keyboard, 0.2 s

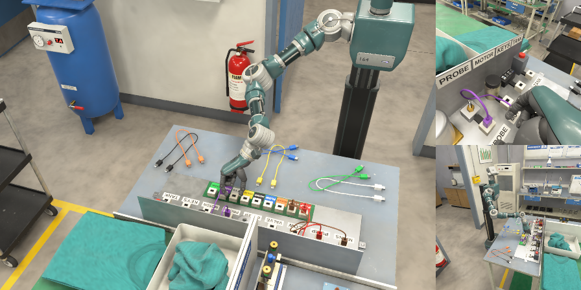R -3 1098 935, 3 91 -42, -100 5 4, 21, tips 15 22 124, 15 72 126, 6 44 74, -10 40 66, -22 39 59. Base. Camera 2003, -4 68 73, 100 5 0

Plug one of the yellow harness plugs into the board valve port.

> d9 r7 w15 i10 q12 l3
